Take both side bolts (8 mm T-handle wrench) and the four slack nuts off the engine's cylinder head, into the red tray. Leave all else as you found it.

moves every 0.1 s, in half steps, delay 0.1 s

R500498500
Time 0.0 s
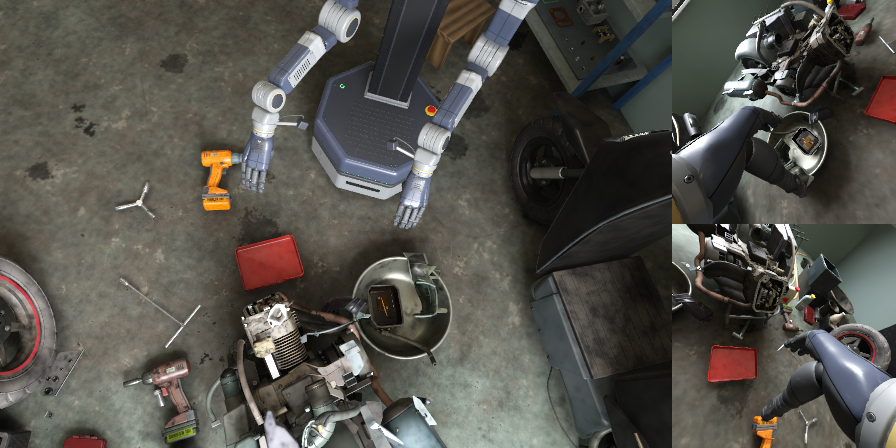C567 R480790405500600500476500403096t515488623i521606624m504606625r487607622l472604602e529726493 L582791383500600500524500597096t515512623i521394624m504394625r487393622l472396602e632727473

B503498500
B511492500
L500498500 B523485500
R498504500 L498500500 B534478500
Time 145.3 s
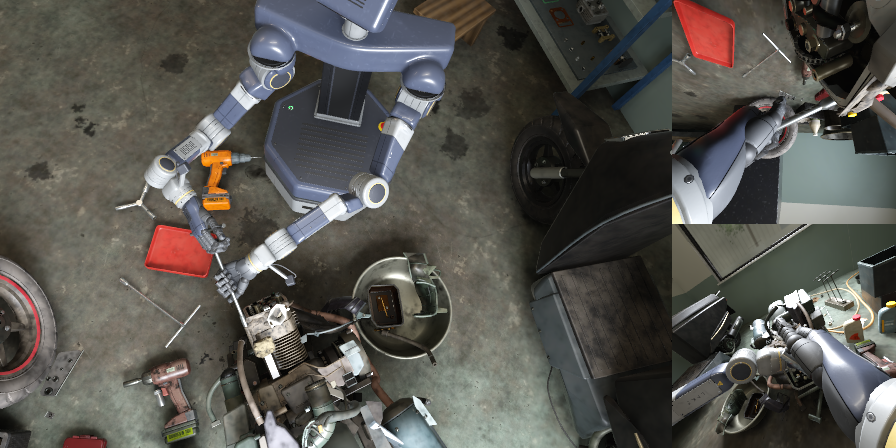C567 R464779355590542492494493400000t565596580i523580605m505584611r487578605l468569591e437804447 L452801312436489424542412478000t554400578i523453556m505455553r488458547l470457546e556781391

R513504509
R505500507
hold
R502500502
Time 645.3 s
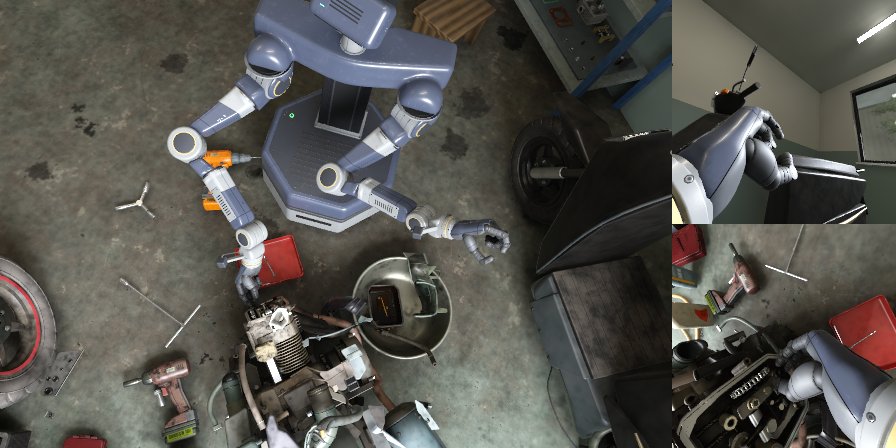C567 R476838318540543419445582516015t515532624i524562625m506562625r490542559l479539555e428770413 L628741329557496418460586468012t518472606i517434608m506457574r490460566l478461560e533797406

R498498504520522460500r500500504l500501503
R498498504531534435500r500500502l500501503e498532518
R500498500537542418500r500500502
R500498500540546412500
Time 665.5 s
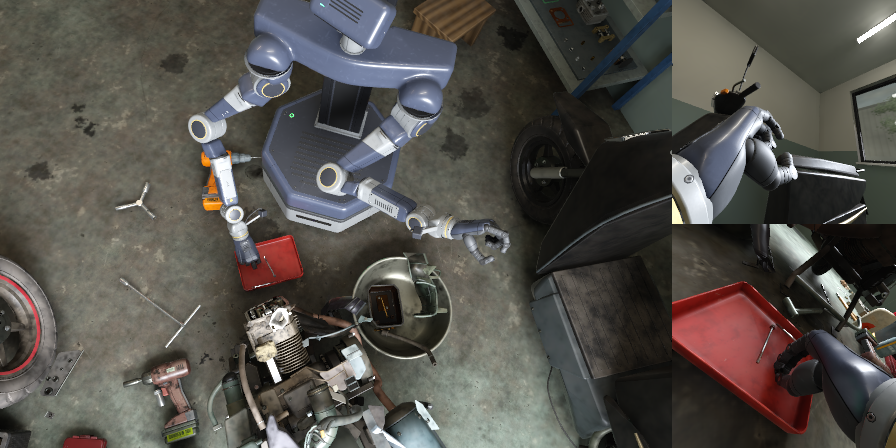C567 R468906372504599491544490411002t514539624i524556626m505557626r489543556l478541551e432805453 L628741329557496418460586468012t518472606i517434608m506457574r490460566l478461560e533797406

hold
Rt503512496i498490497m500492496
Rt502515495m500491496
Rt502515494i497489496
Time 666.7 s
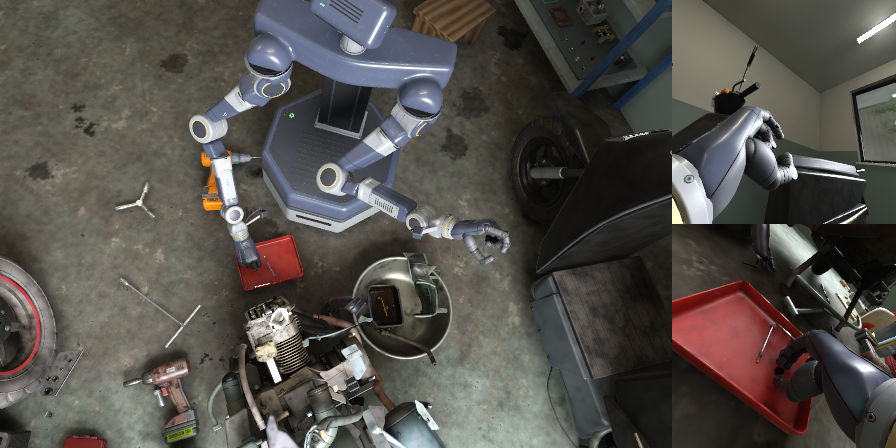C567 R467906372504599491544490411017t515533623i524565625m506566625r490541565l478539557e432806453 L628741329557496418460586468012t518472606i517434608m506457574r490460566l478461560e533797406

R502482502t500488502r500499501
R502460500t500490502l501500501
R505434492498500498500t500500501l501500501
R511422491498498496500t500506499
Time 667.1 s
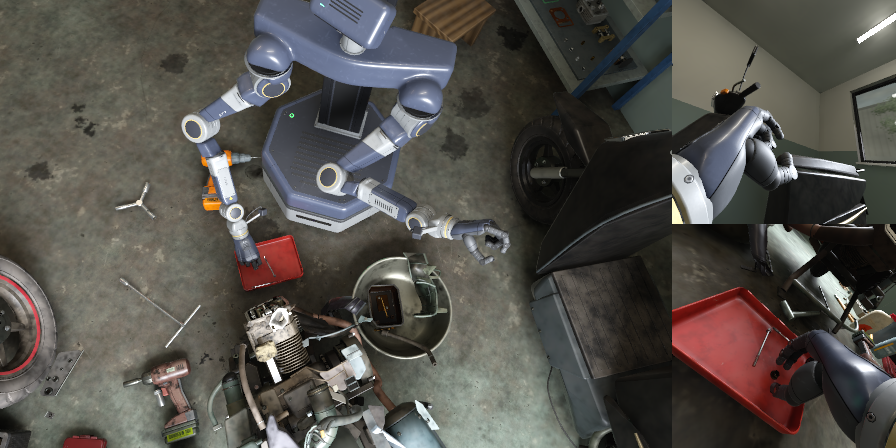C567 R468900372504599491544490411028t515522625i524565625m506565625r490540566l478539559e428801450 L628741329557496418460586468012t518472606i517434608m506457574r490460566l478461560e533797406

R522432486495496491500t500507499
R532446481489494487500t500507499i500498500m500498500
R534450480484494484500t500505499i500499500e518540560
R531446477482496484500t500502500i500498500e525546563
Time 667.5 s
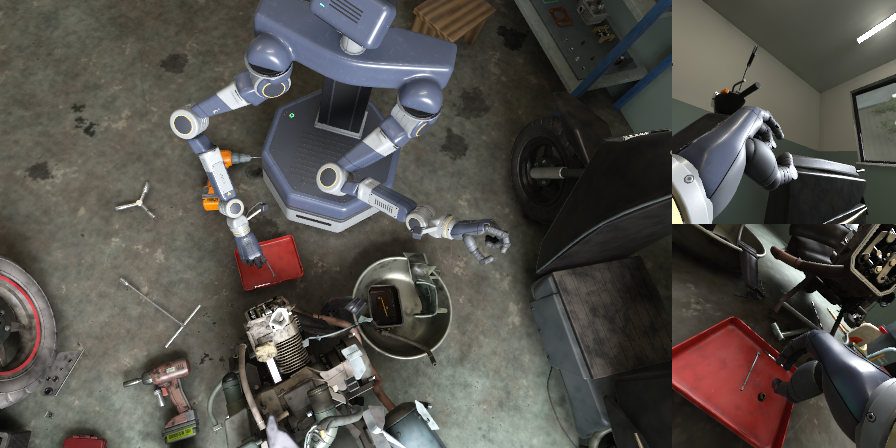C567 R473886368512598485546481413019t515530624i524564625m506564625r490540566l479539559e421792448 L628741329557496418460586468012t518472606i517434608m506457574r490460566l478461560e533797406

R527442473482496484500t500503499m500498499e528542553
R525438471482494482500t501509498i499495499m500495499r500500497l500500498e529540543
R522434468480496482500t500501500i500499500m500499500r500501500l501500500e532538536
R520430466478498483500t500505499i499497499m500498499r500501499l500500499e535534528
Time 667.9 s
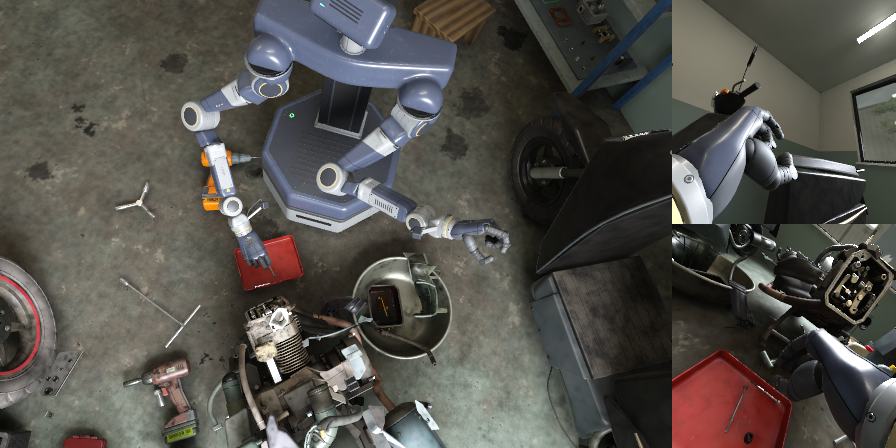C567 R480873362525593473545464419009t516536623i523560625m506560624r490540565l479539558e427801459 L628741329557496418460586468012t518472606i517434608m506457574r490460566l478461560e533797406

R516426462477498485500t499495502i500502501m500503501r500500501l500500501e536532518
R513424457476498483500e537532510
R507424454474500483500e540532504
R501422452471502485500e540532498
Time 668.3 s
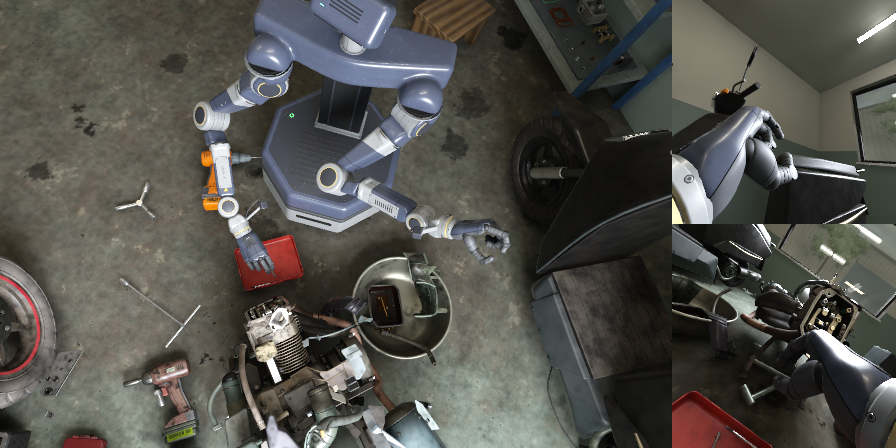C567 R483856352536583457541445427015t515532625i523562626m506562625r490540566l478539559e434808463 L628741329557496418460586468012t518472606i517434608m506457574r490460566l478461560e533797406

R496420449471504487500e541530490
R490420449469506487500e542528484
R483422450467508486500e542524481
R477424449469510489500e539522474
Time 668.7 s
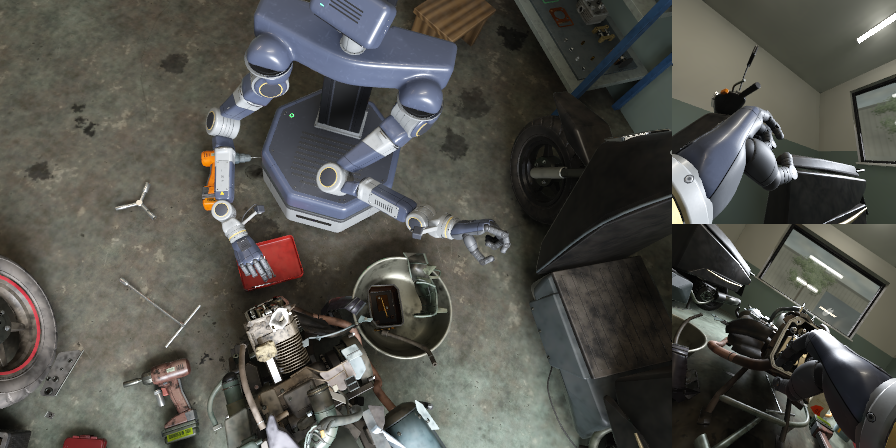C567 R482839340542567439532426441016t515531625i523562626m506563625r490540566l478539559e442814461 L628741329557496418460586468012t518472606i517434608m506457574r490460566l478461560e533797406

R471428451469512491500e535518472
R469434454469512491500
R476448459475512493500
R486464462482510496500
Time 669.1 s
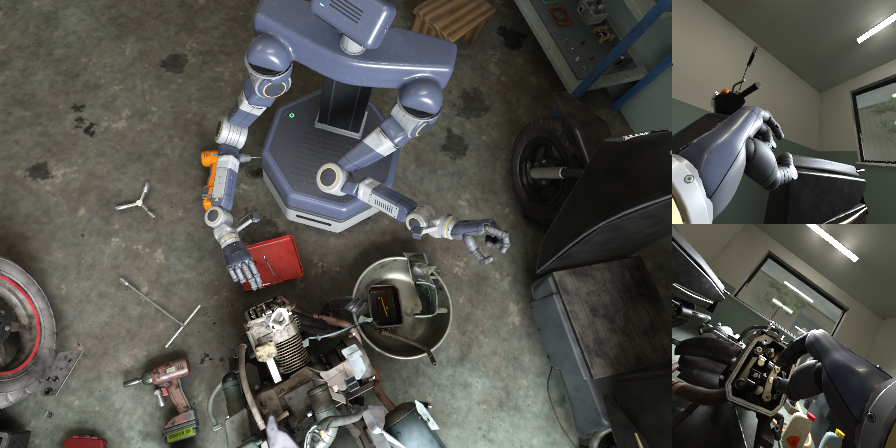C567 R476823329541548423522413457016t515531625i523562626m506563625r490540566l478539559e449817455 L628741329557496418460586468012t518472606i517434608m506457574r490460566l478461560e533797406

R494482477490506497500
hold
hold
hold
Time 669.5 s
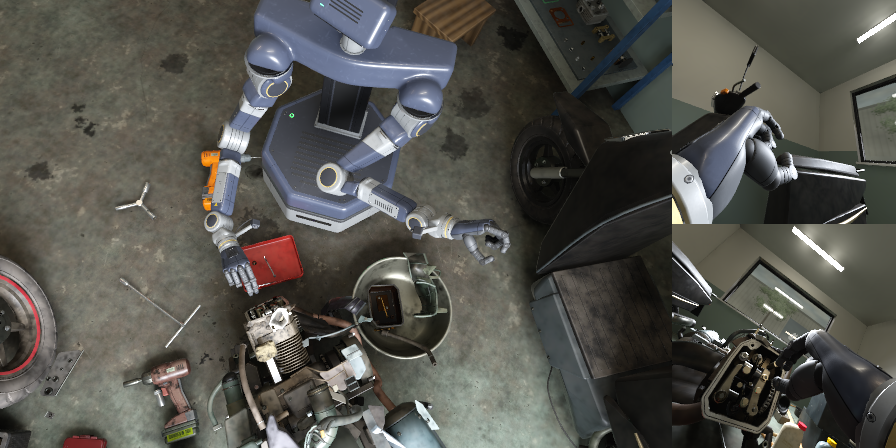C567 R474820325539543419519410461016t515531625i523562626m506563625r490540566l478539559e451818451 L628741329557496418460586468012t518472606i517434608m506457574r490460566l478461560e533797406

R502502496505506490500
R505504490511512477500
R510506485516518466500
R510508479519522460500
